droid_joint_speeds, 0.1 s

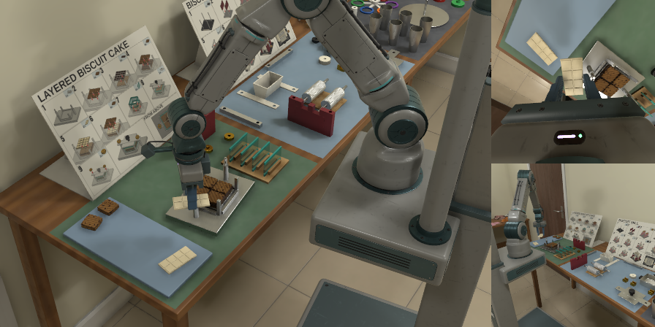R joints -26 32 11 113 -9 36 6, 443 262 925, 0 0 -100, 59 -81 0, 39. Torso joints 555. Base. Camera -145 1244 1982, 32 -70 -64, -91 -42 1

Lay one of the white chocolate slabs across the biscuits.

[0.15, -0.19, -0.31, 0.28, 0.27, -0.15, 0.57, 0.69, 0.000, 0.000, 0.000, 0.00]
